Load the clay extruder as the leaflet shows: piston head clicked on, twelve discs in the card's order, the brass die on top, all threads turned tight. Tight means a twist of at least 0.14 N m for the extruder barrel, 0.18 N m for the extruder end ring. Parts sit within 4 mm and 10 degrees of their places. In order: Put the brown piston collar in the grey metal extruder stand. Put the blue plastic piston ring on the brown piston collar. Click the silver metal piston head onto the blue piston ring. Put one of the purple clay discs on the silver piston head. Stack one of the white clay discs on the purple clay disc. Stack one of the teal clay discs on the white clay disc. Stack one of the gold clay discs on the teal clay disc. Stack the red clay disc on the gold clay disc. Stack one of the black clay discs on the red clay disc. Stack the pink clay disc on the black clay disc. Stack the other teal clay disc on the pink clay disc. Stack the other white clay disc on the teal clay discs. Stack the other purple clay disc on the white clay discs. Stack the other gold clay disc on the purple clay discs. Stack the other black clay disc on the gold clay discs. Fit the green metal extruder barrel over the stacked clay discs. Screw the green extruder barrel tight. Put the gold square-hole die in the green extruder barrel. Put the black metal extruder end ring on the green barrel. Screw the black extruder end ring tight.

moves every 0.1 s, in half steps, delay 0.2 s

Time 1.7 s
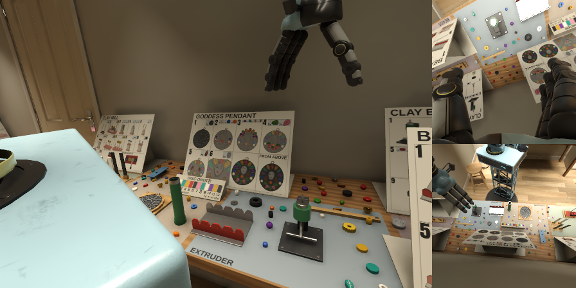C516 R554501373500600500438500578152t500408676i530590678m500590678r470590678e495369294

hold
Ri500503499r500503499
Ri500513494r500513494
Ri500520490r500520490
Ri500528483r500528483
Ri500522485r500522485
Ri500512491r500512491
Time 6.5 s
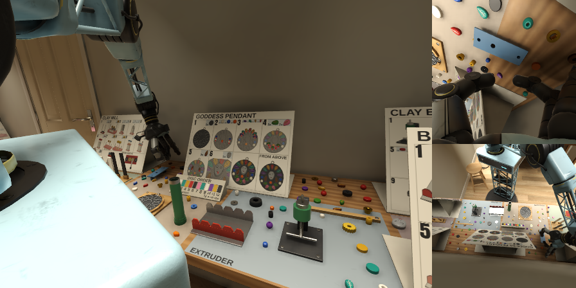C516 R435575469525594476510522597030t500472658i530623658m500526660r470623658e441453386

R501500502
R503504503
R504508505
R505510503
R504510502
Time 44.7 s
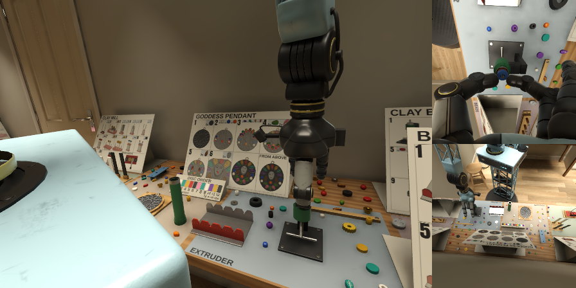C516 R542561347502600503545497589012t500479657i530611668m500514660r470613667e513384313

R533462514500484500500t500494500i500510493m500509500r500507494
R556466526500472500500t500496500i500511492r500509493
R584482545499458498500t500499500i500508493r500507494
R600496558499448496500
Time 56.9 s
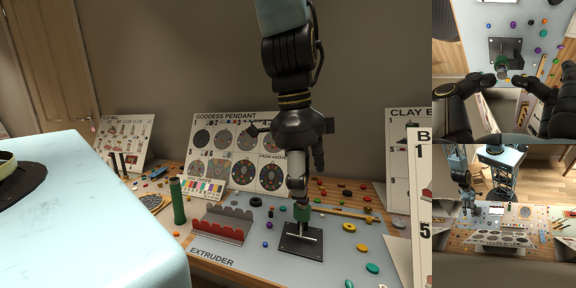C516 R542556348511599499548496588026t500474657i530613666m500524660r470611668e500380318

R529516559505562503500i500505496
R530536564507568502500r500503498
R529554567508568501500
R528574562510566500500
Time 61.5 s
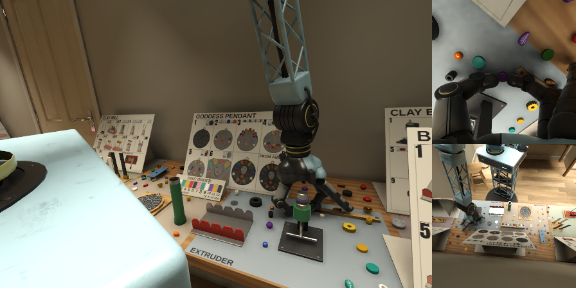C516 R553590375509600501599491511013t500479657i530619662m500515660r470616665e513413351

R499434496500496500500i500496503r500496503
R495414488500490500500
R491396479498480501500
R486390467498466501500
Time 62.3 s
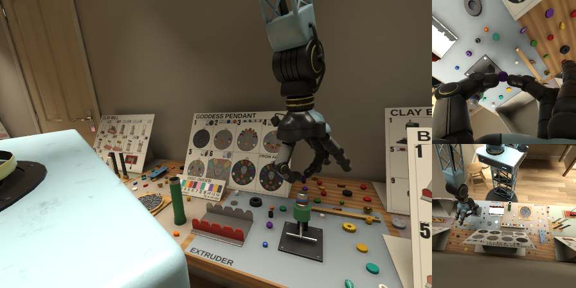C516 R550558366508600504592491539012t500479657i530611668m500515660r470612667e503389331

R474478441497440503500
R479492447497446503500
R481502456497454503500
R485508466497466503500
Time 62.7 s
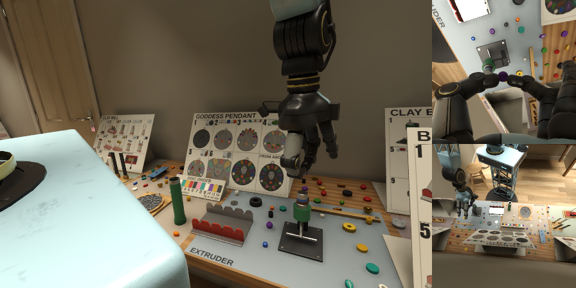C516 R544550354505600505565493575012t500479657i530611668m500515660r470612667e503379312

R491512476498476501500
R494510487500486503500
R498506494
hold
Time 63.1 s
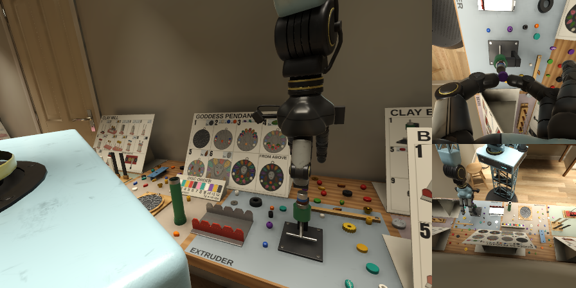C516 R542551347503600505546494589012t500479657i530611668m500515660r470612667e506378306

hold
hold
R500508500
R500516500
R501520502
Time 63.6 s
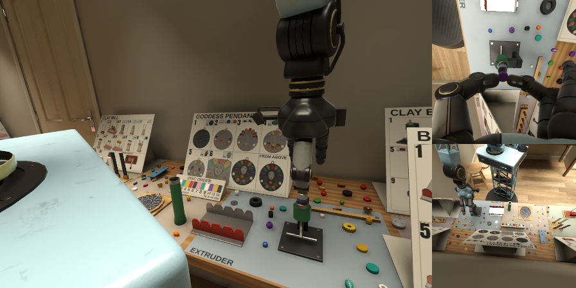C516 R542552347502600505545494589012t500479657i530611668m500515660r470612667e508378306

R501516502
R500512500
R500508500
R500506500
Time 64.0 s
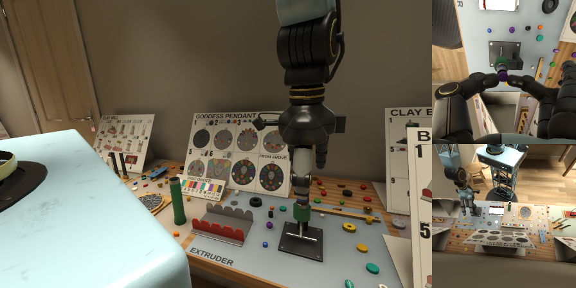C516 R542555347502600505545494589012t500479657i530611668m500515660r470612667e510380308

hold
hold
R502500499
hold
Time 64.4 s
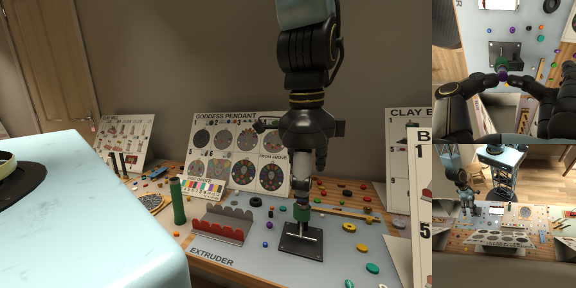C516 R542557347502600505545494589012t500479657i530611668m500515660r470612667e511381309

hold
hold
hold
Rt500501500m500498499
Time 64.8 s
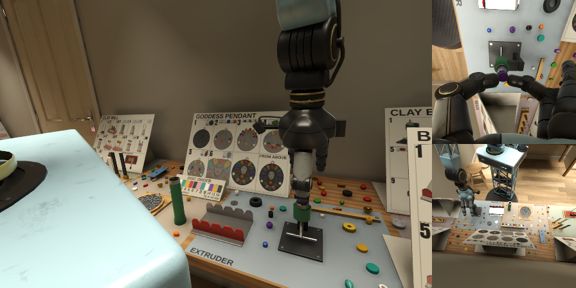C516 R542557347502600505545494589012t500479658i530611668m500515660r470612667e511381309

R500498500m500499500
Rt500499500m500501500
R497496500
R496486501t500498500m500502500
R491472505t500496500i500507495m500506500r500506496
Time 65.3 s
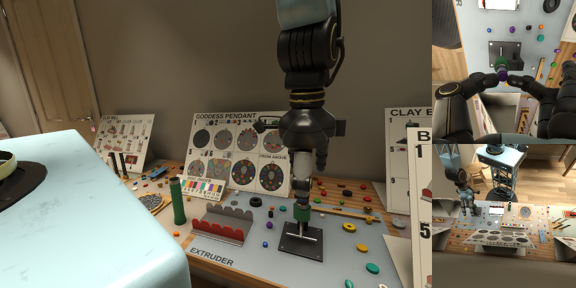C516 R542556347502600505545494589013t500479658i530611668m500515660r470612667e510381308

R473458515t500493500i500510493m500509500r500509493
R452452527500504500500i500511492m500508500r500509492
R423458545500506500500t500496500i500507494r500507494
R401472556501508502500i500504497
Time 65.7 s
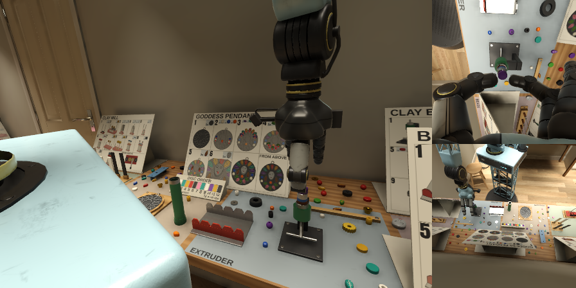C516 R538550349502600505546494589024t500475658i530619662m500522660r470619662e502376306

R391488562500508503500i500504497
R391498562501508504500i500503497r500501499
R393504563503508503500
R395508559503508503500i500501499
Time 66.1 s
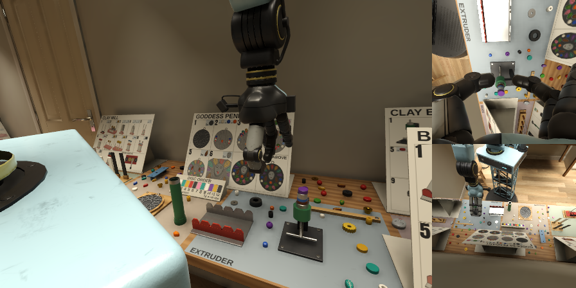C516 R518545361502600505551494586030t500472657i530624657m500525660r470624657e488373311

R395512558501508502500i500503497
R396516560501508502500
R395518561503508503500
R394520560501508504500
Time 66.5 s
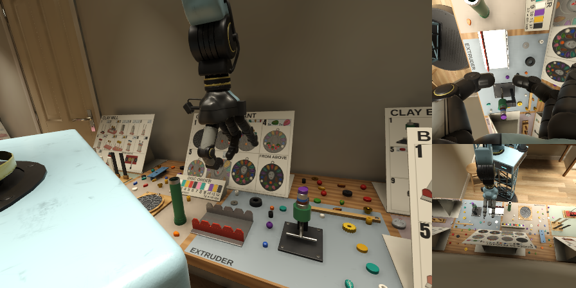C516 R499546372501600506556494583030t500472658i530622659m500525660r470624657e480374318

R391522560503508503500
R389526564503508503500
R388528562503508503500
R389530564503508503500
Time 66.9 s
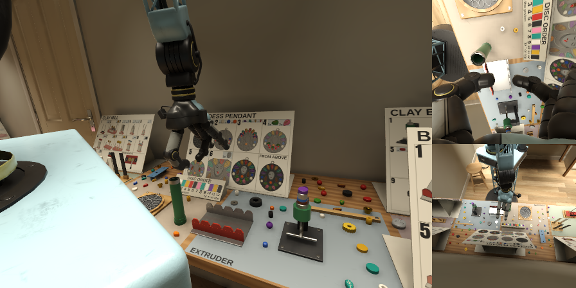C516 R476551384500600507561495579030t500472658i530622659m500525660r470625657e468378329

R389530564503508503500
R388532562503508503500
R388532562504508502500
R388534562504508502500
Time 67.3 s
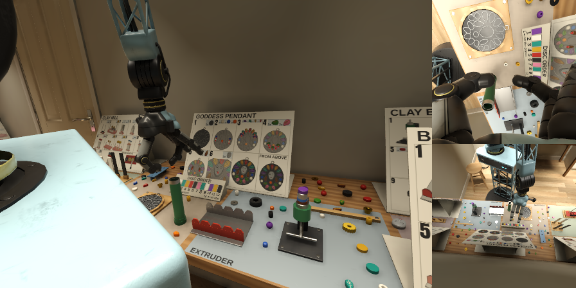C516 R453557398499600507566495575030t500472658i530622659m500525660r470625657e454384340

R391536562503508503500
R391538562503508503500
R391538562504508502500
R389540561504508502500
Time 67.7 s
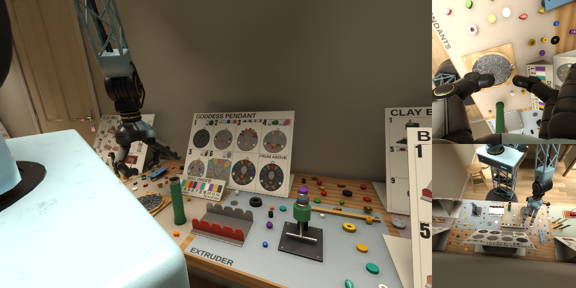C516 R429564411499600508570495571030t500472658i530622659m500525660r470625657e437393349

R394542560504508502500e433560532
R402542558504506502500e439560530
R413538549503506503500
R427536540503506503500
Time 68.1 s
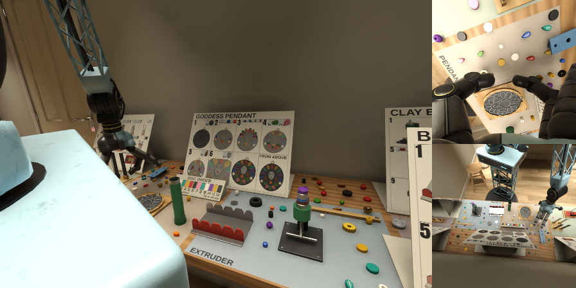C516 R404574425498600510575495566030t500472658i530622659m500525660r470625657e418409358

R447532531
R467526520503502500500
R481518511
hold
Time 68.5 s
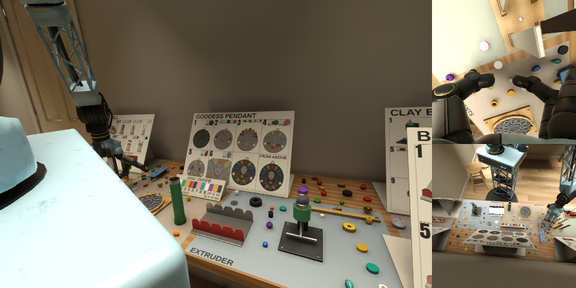C516 R391581432498599510577495563030t500472658i530622659m500525660r470625657e411417361

hold
hold
hold
hold
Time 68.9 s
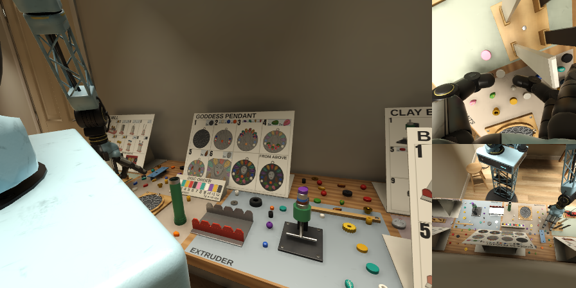C516 R388583434498599511578495563030t500472658i530622659m500525660r470625657e409420362

hold
R500504497
R501508494
R499510493
R501508494
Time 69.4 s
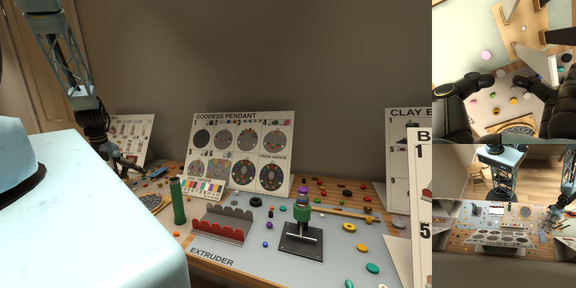C516 R388584433498599511577495563030t500472658i530622659m500525660r470625657e409420362

R501510494
R502510496
R500510497
R500510500
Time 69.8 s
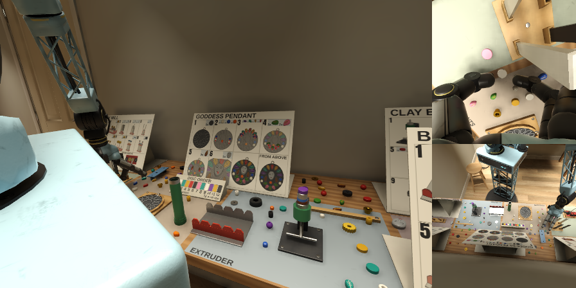C516 R388586432498599511577495563030t500472658i530622659m500525660r470625657e408421363

R500512500
R502512499
R502512499
R502512499
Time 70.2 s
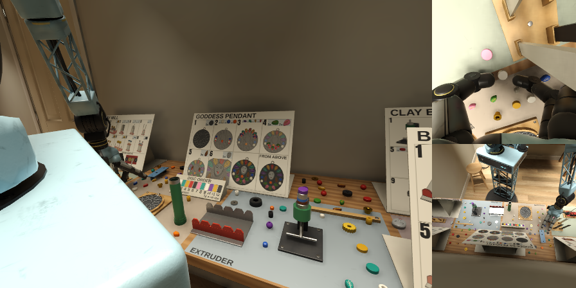C516 R388588432498599511577495563030t500472658i530622659m500525660r470625657e408423364

R500510500
hold
hold
hold
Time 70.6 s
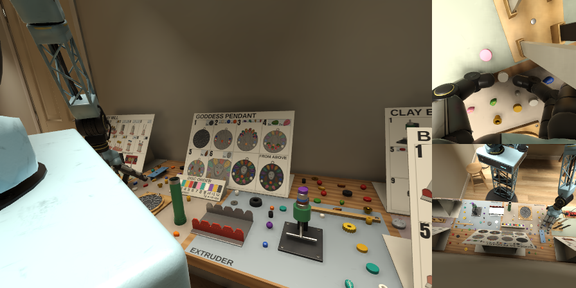C516 R388591432498599511577495563030t500472658i530622659m500525660r470625657e408424364

R500498500
hold
hold
R502498499
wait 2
Rt500502500i500503497m500498500
Rt500505500m500495500
Rm500495500
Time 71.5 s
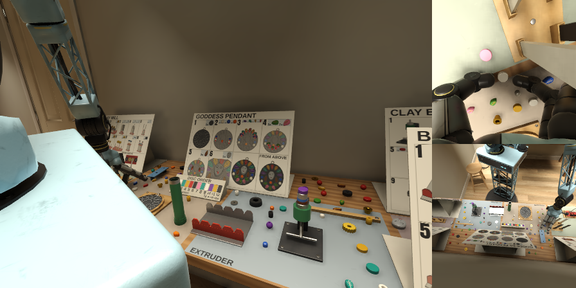C516 R388590432498599511577495563030t500472658i530622659m500525660r470625657e408424364

Rt500504500i500503497m500495500
Rt500503500m500495500
Rt500503500m500495500
Rt500503500m500495500
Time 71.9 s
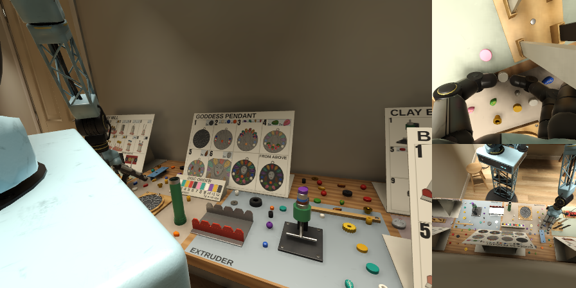C516 R388590432498599511577495563020t500476658i530621660m500520660r470625657e408424364

Rt500504500m500495500
Rt500504500m500495500
Rt500500499i500503497m500498498r500499501
Rt500500498i500500499m500497497r500494505
